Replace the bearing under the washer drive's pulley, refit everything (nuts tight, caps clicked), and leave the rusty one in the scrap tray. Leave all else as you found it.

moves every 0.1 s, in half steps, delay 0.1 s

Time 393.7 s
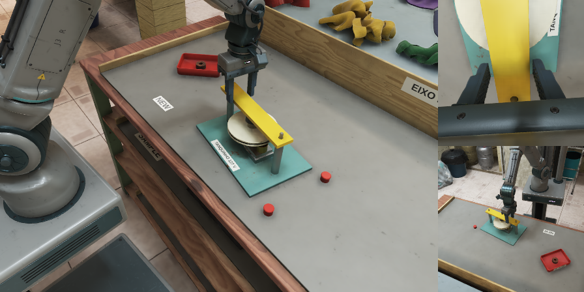C545 R519629429500600500412500452052e462524378

R508444462500500500484
R512468440
R518494420
R522508404
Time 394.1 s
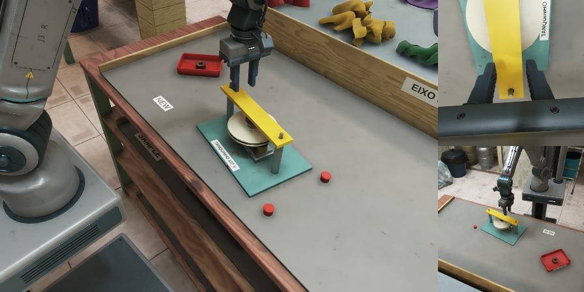C545 R521619422501600500412501452036e457521374

R523514393
R522514389e500496456
R524514389e503500455
R524516389
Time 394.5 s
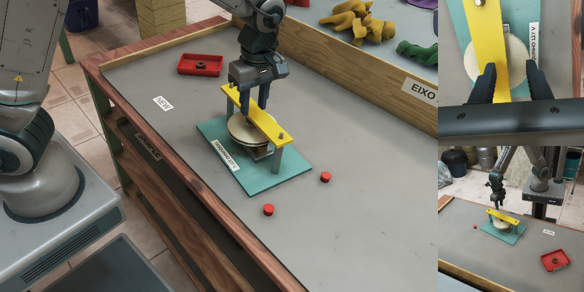C545 R525622400500600500412501452036e456520366

R522516391
R522514391
R521518400
R519528415
